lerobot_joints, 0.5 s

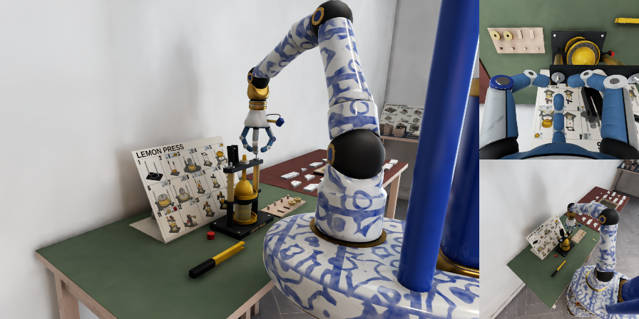R joints 64 27 27 96 -14 59 -78, 399 -328 246, 0 -1 -100, 70 71 -1, 31, tips 0 -24 133, 20 11 132, -20 11 133. Torso joints 585. Base. Camera 24 691 493, 38 -89 -24, -92 -40 2
{"j1.pos": 64.0, "j2.pos": 27.1, "j3.pos": 26.6, "j4.pos": 96.4, "j5.pos": -14.2, "j6.pos": 59.4, "j7.pos": -78.3, "grip.pos": 22, "thumb_x.pos": 0.0, "thumb_y.pos": -24.4, "thumb_z.pos": 132.9, "index_x.pos": 20.1, "index_y.pos": 11.1, "index_z.pos": 132.4, "middle_x.pos": -20.3, "middle_y.pos": 11.0, "middle_z.pos": 132.8, "t1.pos": 585.2, "forward.pos": 0.0, "left.pos": 0.0, "turn_left.pos": 0.0}

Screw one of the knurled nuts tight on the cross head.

{"j1.pos": 64.1, "j2.pos": 26.8, "j3.pos": 26.6, "j4.pos": 95.9, "j5.pos": -13.9, "j6.pos": 60.3, "j7.pos": -78.5, "grip.pos": 38, "thumb_x.pos": 0.0, "thumb_y.pos": -37.8, "thumb_z.pos": 141.8, "index_x.pos": 35.5, "index_y.pos": 20.0, "index_z.pos": 142.5, "middle_x.pos": -35.4, "middle_y.pos": 20.3, "middle_z.pos": 142.9, "t1.pos": 585.1, "forward.pos": 0.0, "left.pos": 0.1, "turn_left.pos": 0.0}
